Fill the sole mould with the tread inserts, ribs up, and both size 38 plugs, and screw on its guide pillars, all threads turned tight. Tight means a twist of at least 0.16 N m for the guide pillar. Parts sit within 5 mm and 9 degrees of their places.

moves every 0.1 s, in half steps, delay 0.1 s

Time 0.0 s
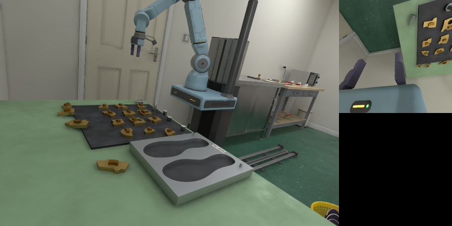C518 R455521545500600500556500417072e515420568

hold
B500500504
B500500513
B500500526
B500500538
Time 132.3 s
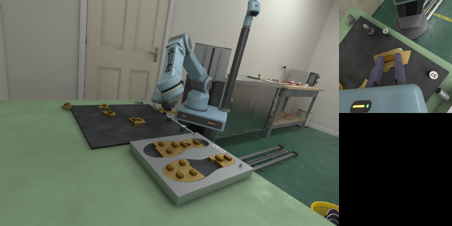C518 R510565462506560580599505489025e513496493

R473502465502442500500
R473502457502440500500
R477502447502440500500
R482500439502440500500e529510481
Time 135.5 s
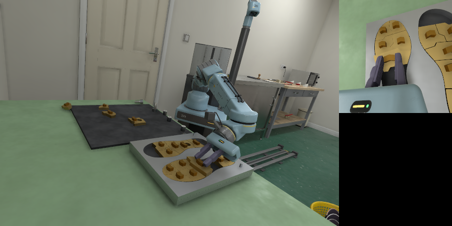C518 R532574372431554453443500582025e548519470

R500508502
R500508502
R500508500
hold
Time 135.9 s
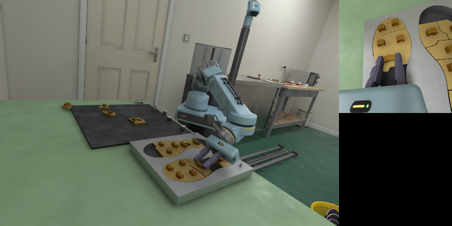C518 R532577372431554453443500582025e548520470

hold
R500502500500500500510
R500502500500500500507
hold
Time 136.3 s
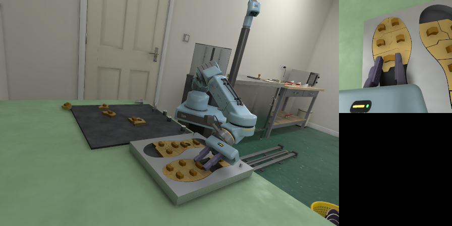C518 R532577372431554453443500582033e548521470

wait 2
R500500502
R498496502
R498484502
R494474508500502498500
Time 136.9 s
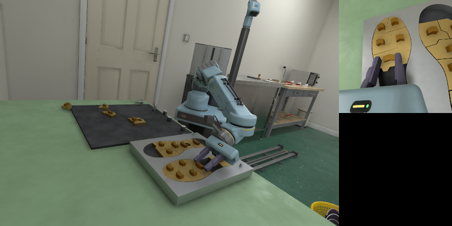C518 R532577372431554452443500582033e548520470

R469474535502516494500
R442480564504532490503e463458519
R434488582506540488500e453460523
R436492588506542486500
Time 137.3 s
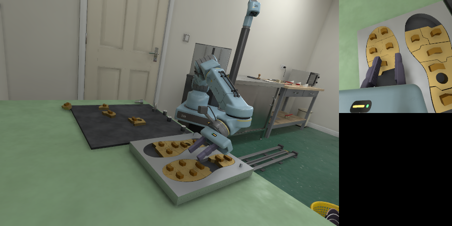C518 R526572379428558462454501589034e544513473

R436494592506544486500
R439496594504546486500
R445498597502548484500
R449496599500552482500e449470533
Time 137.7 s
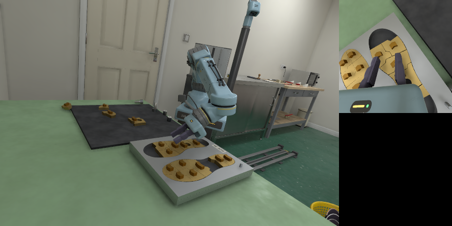C518 R512570399426566488484500599036e534504478

R453496597500554482500e447476535
R458498593498554482500e449478535
R464498589496554482500e449478537
R468500583494554482500
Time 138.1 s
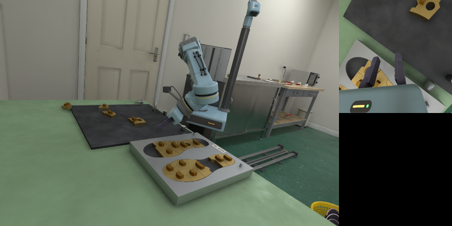C518 R501570420436575515523501597036e523498486

R474500575492554482500
R476498569492556484500
R478498559490556486500
R479500549488554486500e451496539
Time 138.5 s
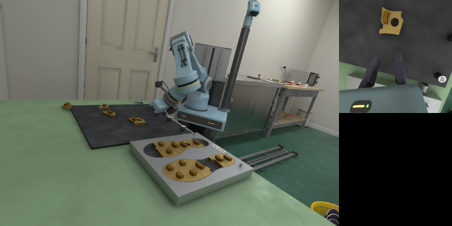C518 R495569437456584533560501580036e512494495

R477500543486554488500e447500541
R475500537486554490500e451502541
R475500529486554492500e455504541
R471500523484552492500
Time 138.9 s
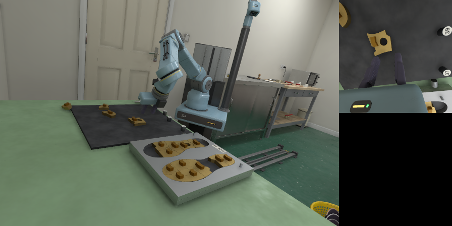C518 R490569447479590537587501549036e502493503

R466500517482554494500
R462500513482554496500
R458502509484554498500
R450502507484554500500
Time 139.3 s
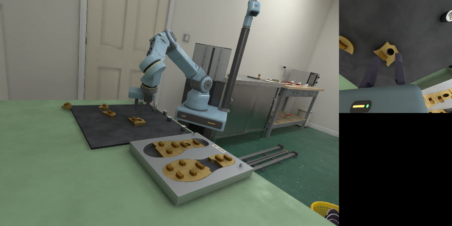C518 R483569451497595530599500511036e493494512

R442502502482554502500e465514535
R438502500482554504500e467516535
R432504500484552506500e471516529
R426506502484552508500e475514525
